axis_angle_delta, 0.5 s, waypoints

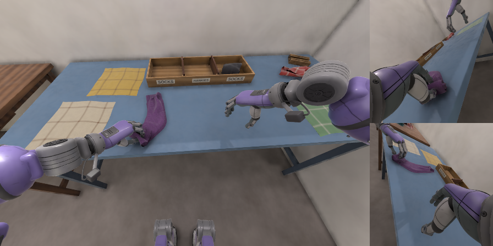R 451 -191 102, 0 0 -100, 70 72 0, 62, tips 15 8 125, 21 86 125, 4 86 126, -13 86 122. L 416 182 25, 30 -23 -92, -74 56 -38, 8, tips 16 -40 121, 21 -62 124, 4 -65 124, -12 -64 122. Base. Head 0 54. Camera 179 0 452, 59 0 -81, 0 -100 0

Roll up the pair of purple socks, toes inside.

right gripper: 6.3; thumb: 0.0 0.0 0.0; index: 0.0 0.0 0.0; middle: 0.0 0.0 0.0; ring: 0.0 0.0 0.0
left position: 0.2 -0.1 -0.2; rotation: 0.48 0.88 -0.01 1.1; gripper: 0.0; thumb: 0.0 -0.6 -0.2; index: 0.0 0.6 -0.1; middle: 0.0 0.4 -0.1; ring: 0.0 0.5 0.0
base: 0.0 0.0 0.0
head: -0.1 0.0
